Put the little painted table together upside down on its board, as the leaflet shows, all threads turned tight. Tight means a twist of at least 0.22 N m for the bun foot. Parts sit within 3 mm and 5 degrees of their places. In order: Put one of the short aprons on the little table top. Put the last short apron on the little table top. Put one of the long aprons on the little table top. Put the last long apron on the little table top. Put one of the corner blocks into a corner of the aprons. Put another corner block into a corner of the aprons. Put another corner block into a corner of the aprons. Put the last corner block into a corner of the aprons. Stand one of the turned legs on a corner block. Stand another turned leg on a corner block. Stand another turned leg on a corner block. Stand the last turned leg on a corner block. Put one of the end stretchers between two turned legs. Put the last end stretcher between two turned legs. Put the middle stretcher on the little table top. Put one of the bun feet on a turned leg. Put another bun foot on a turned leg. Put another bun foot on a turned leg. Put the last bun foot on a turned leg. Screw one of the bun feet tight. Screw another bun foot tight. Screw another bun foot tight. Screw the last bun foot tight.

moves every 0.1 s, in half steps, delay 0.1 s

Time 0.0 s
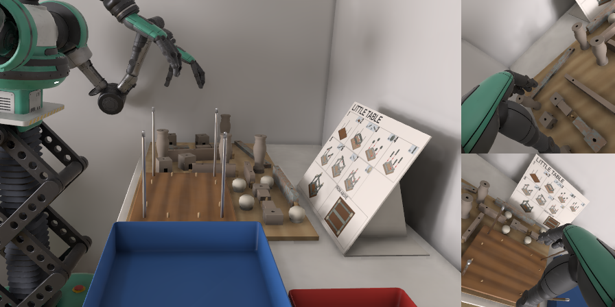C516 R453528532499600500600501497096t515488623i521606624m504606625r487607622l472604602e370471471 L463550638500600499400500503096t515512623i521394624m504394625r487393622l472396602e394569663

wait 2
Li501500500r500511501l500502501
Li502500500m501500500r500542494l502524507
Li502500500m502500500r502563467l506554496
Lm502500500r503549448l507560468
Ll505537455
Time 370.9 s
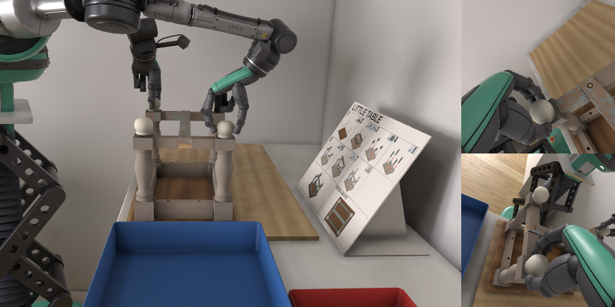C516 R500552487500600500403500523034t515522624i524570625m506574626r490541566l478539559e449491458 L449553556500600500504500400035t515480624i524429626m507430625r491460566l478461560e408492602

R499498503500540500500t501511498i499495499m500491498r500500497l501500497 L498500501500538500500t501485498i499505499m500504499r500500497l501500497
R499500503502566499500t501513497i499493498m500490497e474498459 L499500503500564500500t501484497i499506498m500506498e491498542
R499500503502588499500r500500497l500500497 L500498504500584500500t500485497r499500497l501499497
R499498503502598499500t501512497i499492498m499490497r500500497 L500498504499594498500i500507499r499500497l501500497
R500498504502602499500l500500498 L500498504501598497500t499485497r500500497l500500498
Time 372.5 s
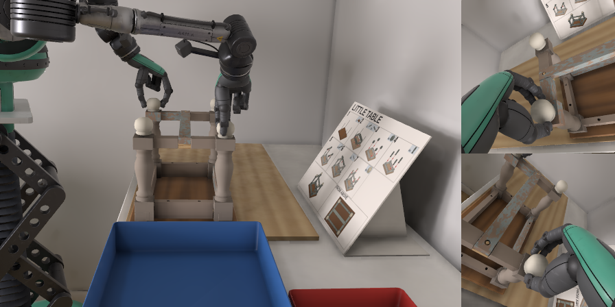C516 R499552488500600500490500599033t517523624i525569626m506573626r491541557l478541552e428496433 L449553556500600500408500460034t516479625i525429626m506430625r490459557l478459553e399489627

R505502496498386501500t499498500i500502500m500502500 L501500497501392502500t500501500i500497500m500497500e539512414
R505500497498384501500t499497500i500503500m500503500 L501502497501388502500t501503500i500496500m500496500
R503500497498384501500e562488586 L498500496500386500500t501502499e525518420
R502498499498390501500 L497500497501394502500m500499500e517500428
R500498500498428501500 L497496499501434502500t499500500m500499501r500500502l500500502
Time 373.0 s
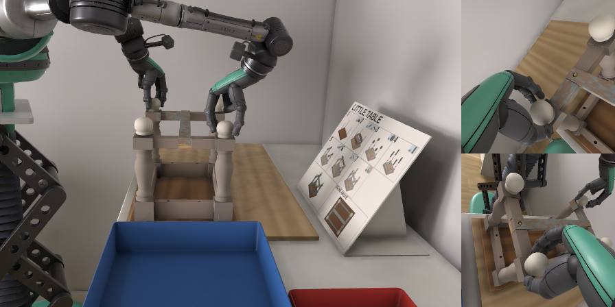C516 R500552487501600501413500549040t516519624i525573626m506577626r491540558l478541552e446492452 L450553556500600499477499403042t517483625i525425626m506426625r490459558l478459553e407493607

Ri500502500m500499500r500500502l500500502 L499498498r500502503e501490484
Rt499499500i499502500r500500504 L499498498t499499500i499500499m500499500r500501505l501502503e500492496
Rr500499504l501499505 Lt499499500i499500500r500500504l501501504
Rr500500502 L500502500500500500500r500500503l501501503
Rr500500502l500500503 Lr500500502l500500502
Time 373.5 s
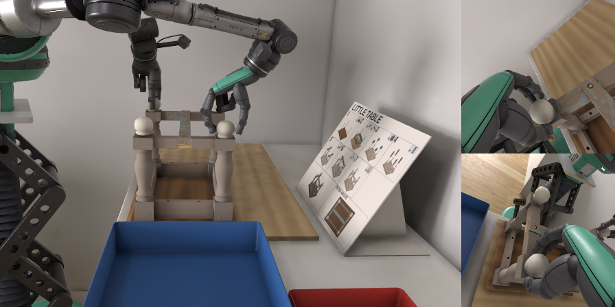C516 R500552487500600500402500520042t516518624i524575625m506576626r491540561l478540555e449491458 L449553556500600500506500400043t516482624i524424625m506425625r490461563l479461557e408491601

Rt500505500i500495500m500494499r499501504l500499503 Lt500495500i500506500m500504500r500499503l500500502
L498500501500502500500
R498498501500504500500t500505500i500495500m500499500 L498498501500504500500t500495500i500506500m500504501
R500498500500508500500t500504500i500496500r500500501 L498498501500506500500t500501500i500504500m500504501
R500498500500516500500t500501499i500499499m500498499 L500500500500516500500t500498500i500502500m500500499
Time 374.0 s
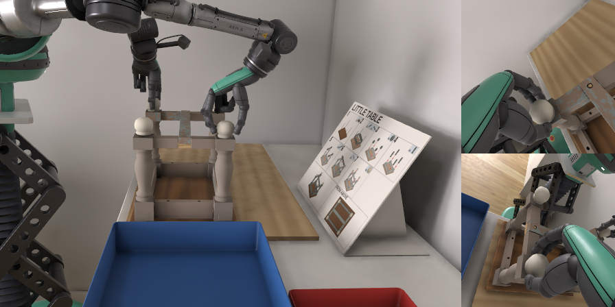C516 R500552487500600500402500521035t515522624i524571626m506574626r490540566l479539560e449491458 L449553556500600500505500400035t516480625i524429626m506428625r490459566l479461560e408491602

R498500501500528500500t500506499i500497499m500494498r500500498l500501498 L500500500500530500500t500492499i499504499m500502499r500500499l500500499
R498500501500552500500t500508498i499495499m500492498r500500497l501500497 L498498501500550500500t500486497i499506498m500504498r500500497l500500497e493500532
R498498501502578499500m500494498r500500497l501501497 L499498503499574498500t500485497i499508498m500505499l501500497e489504552
R497498503502594499500t501509498i499495499m500493498r500500497l501501497 L500498504501590497500r500500497
R497498503502600499500t501509498i499494499m500492498r500500497e443508420 L500498504501596497500t500485496i499509498m500506498r499500497l501499498
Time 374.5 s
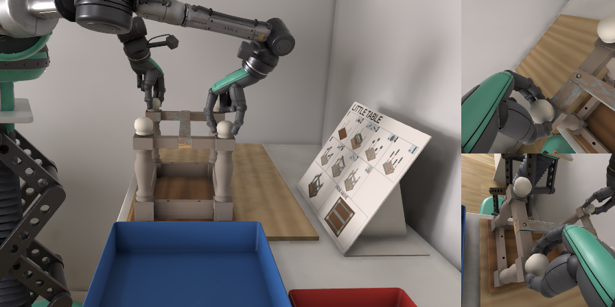C516 R499552487500600500417500556032t515525624i524570625m506573625r490540563l479539557e445492451 L449553556500600499469499405032t516478625i524430626m506430625r491459564l479460557e407491608

R500496504502602499500t501511498i499493499m500492498r500500497l500500498 L500498504502598499500l500500498e467484577
R501496506502602499500t501512498r500500497l500500498 L502498504500598500500r500500497l500500498
R503496505504580498500m499491498l500500498 L500498504500576500500t499485497m500505499l500500498
R502496504503540497500t500512497i499493498m499492498r500501497l500501498 L500496504499540498500r500499497l500499498
Rl500501498
